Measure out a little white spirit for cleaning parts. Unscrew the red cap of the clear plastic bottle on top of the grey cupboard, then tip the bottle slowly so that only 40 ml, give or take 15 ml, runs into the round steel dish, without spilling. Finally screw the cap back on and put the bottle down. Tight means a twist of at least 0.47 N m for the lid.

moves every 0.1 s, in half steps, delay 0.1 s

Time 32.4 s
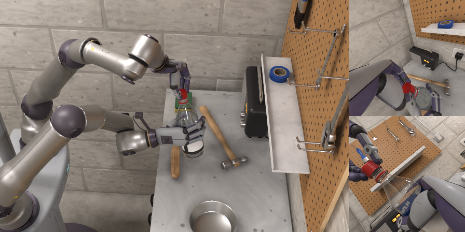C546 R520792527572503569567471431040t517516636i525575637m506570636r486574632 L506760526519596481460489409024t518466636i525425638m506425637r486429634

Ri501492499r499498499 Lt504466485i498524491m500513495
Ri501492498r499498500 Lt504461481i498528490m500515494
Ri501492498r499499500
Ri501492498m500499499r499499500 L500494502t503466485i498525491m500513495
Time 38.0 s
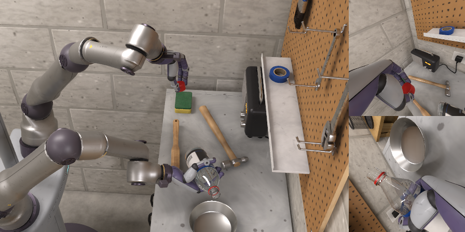C546 R534803482588465533543588479033t513518635i524572637m506565637r486574633 L505753528519596480460489409025t517466636i525425638m506424637r486429634

hold
hold
hold
hold
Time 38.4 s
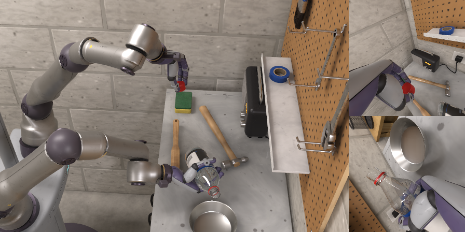C546 R534803482588465533543588479033t513518635i524571637m505565637r486574633 L505753528519596480460489409025t517466636i525425638m506424637r486429634

hold
hold
hold
hold
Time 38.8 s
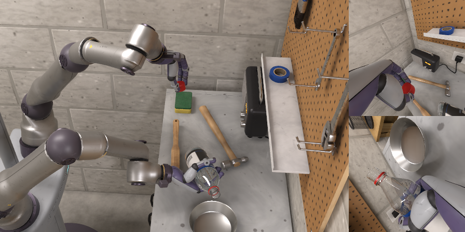C546 R534803482588465533543588479033t513518635i524571637m505565637r486574633 L505753528519596480460489409025t517466636i525425638m506424637r486429634

hold
hold
hold
hold
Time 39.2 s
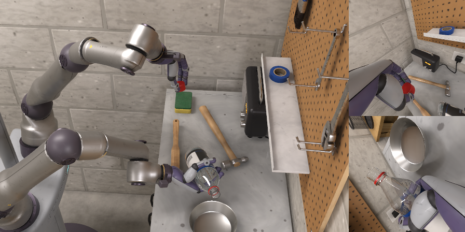C546 R534803482588465533543588479033t513518635i524571637m506565637r486574633 L505753528519596480460489409025t517466636i525425638m506424637r486429634

hold
R500498500501500502500
R500500500503500503500
R500502500508500502500
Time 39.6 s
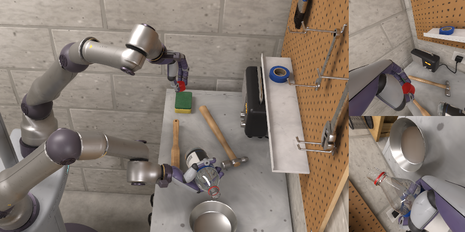C546 R534803482588465533543588479033t513518635i524571637m505564637r486574633 L505753528519596480460489409025t517466636i525425638m506424637r486429634

R498506500508500502500 Lt503467486
R498508500507500504500
R498508501509500504500
R498508501509500504500
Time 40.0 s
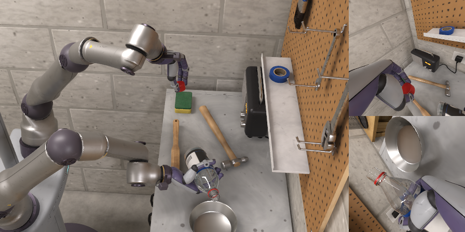C546 R534804482588464531542590484033t513518635i524571637m505564637r486574633 L505753528519596480460489409025t516467636i525426638m505424637r486429634

R498506500509500504500
R500502498509500504500
R500498500510500502500
R500494500510500502500
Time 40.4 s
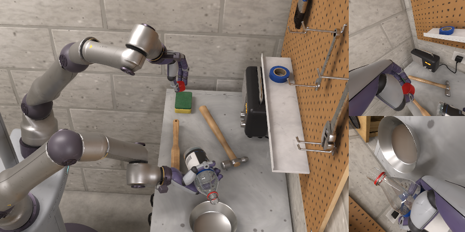C546 R534806482589464529540591490033t513518635i524571637m506564637r486574633 L505753528519596480460489409025t515467636i525426638m506424637r486429634

R500494500507500504500
R500492500505500503500
R500492500505500503500
Lt505466485
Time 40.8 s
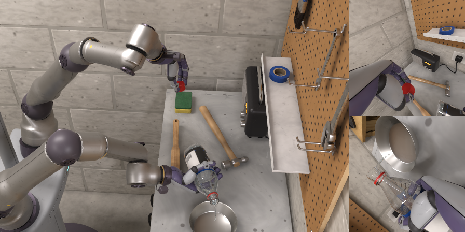C546 R534805482589464527539592495033t513518635i524571637m505564637r486574633 L505753528519596480460489409025t515467636i525426638m505424637r486429634

hold
hold
hold
hold
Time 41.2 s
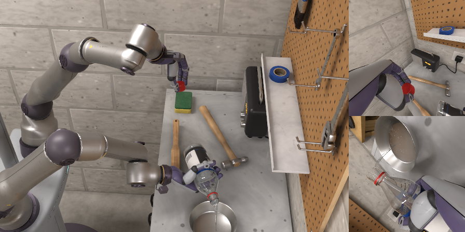C546 R534804482589464527539592495033t513518635i524571637m506564637r486574633 L505753528519596480460489409025t516467636i525426638m505424637r486429634

hold
hold
hold
hold
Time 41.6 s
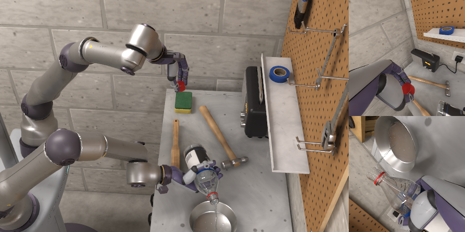C546 R534804482589464527539592495033t513518635i524571637m505564637r486574633 L505753528519596480460489409025t516467636i525426638m506424637r486429634

hold
hold
hold
hold
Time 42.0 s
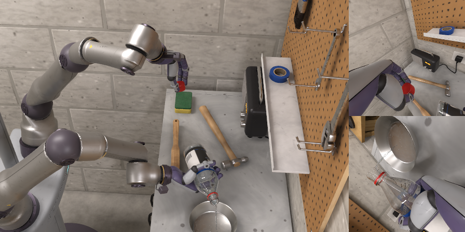C546 R534804482589464527539592495033t513518635i524571637m505564637r486574633 L505753528519596480460489409025t516467636i525426638m505424637r486429634

hold
Lt506466486m500515494
hold
hold
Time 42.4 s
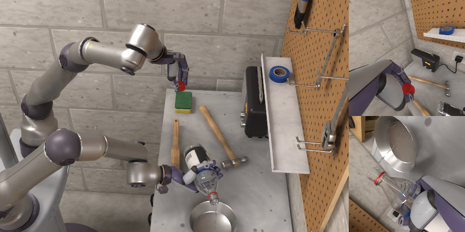C546 R534804482589464527539592495033t513518635i524571637m506564637r486574633 L505753528519596480460489409025t516467636i525426638m505424637r486429634

hold
hold
hold
hold
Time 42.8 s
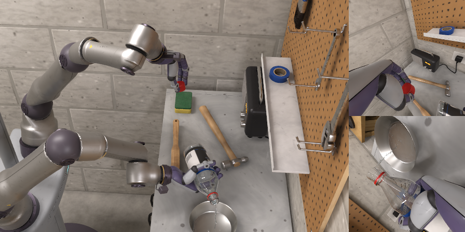C546 R534804482589464527539592495033t513518635i524571637m505564637r486574633 L505753528519596480460489409025t517467636i525426638m506425637r486429634

hold
hold
hold
hold
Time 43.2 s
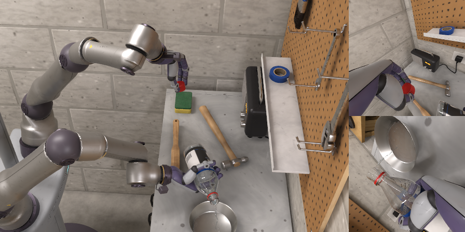C546 R534804482589464527539592495033t513518635i524571637m505564637r486574633 L505753528519596480460489409025t517467636i525426638m505425637r486429634

hold
hold
hold
hold
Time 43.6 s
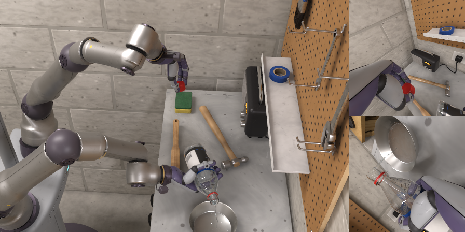C546 R534804482589464527539592495033t513518635i524571637m505564637r486574633 L505753528519596480460489409025t517467636i525426638m505425637r486429634

hold
hold
hold
hold
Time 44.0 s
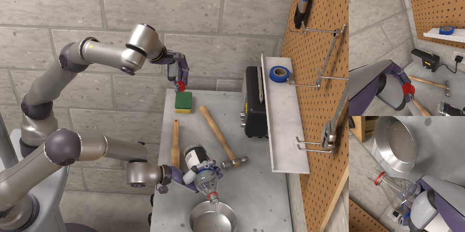C546 R534804482589464527539592495033t513518635i524571637m505564637r486574633 L505753528519596480460489409025t517467636i525426638m506425637r486429634

hold
hold
hold
hold
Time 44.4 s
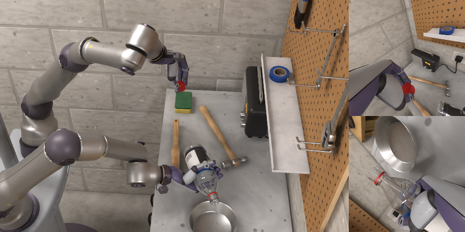C546 R534804482589464527539592495033t513518635i524571637m506564637r486574633 L505753528519596480460489409025t517467636i525426638m505425637r486429634

hold
hold
hold
hold
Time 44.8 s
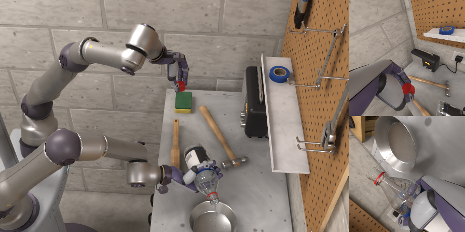C546 R534804482589464527539592495033t513518635i524571637m506564637r486574633 L505753528519596480460489409025t517467636i525426638m506425637r486429634

hold
hold
hold
R500496500498500500500
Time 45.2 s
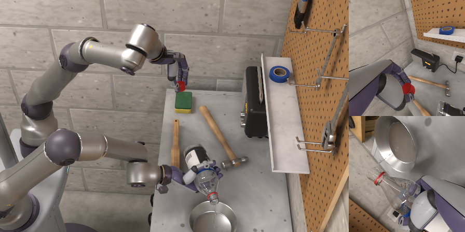C546 R534804482589464527539592495033t513518635i524571637m506564637r486574633 L505753528519596480460489409025t517467636i525426638m505425637r486429634

R500494500492500498500
R500492502488500499500
R500490500488500499500
R500492498488500497500
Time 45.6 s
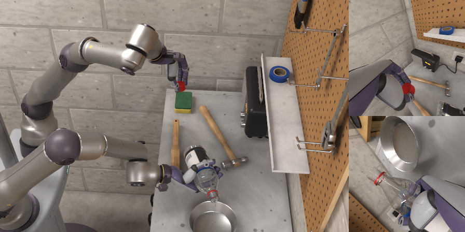C546 R534803482589464529540591489033t513518635i524571637m506564637r486574633 L505753528519596480460489409025t517467636i525426638m506425637r486429634

R500496498486500497500
R500502498488500499500
R500506498492500500500
hold
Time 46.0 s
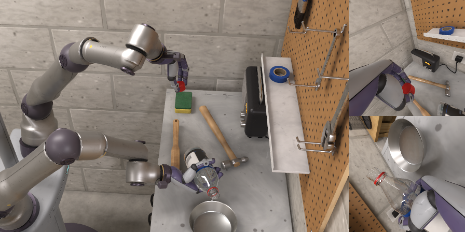C546 R534803482588465533543588480033t513518635i524571637m506564637r486574633 L505753528519596480460489409025t517467636i525426638m506425637r486429634

R500502500500500500500
hold
hold
hold
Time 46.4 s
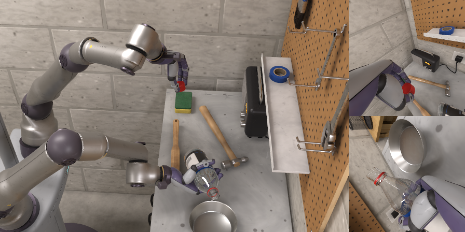C546 R534804482587465533543588479033t513518635i524571637m506564637r486574633 L505753528519596480460489409025t517467636i525426638m506425637r486429634

hold
hold
hold
hold
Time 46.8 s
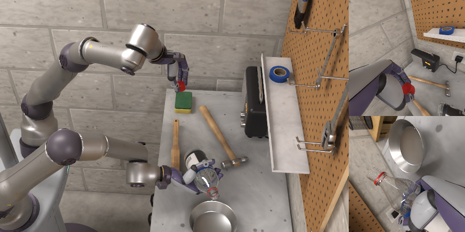C546 R534804482587465533543588480033t513518635i524571637m505564637r486574633 L505753528519596480460489409025t517467636i525426638m505425637r486429634

hold
hold
hold
hold
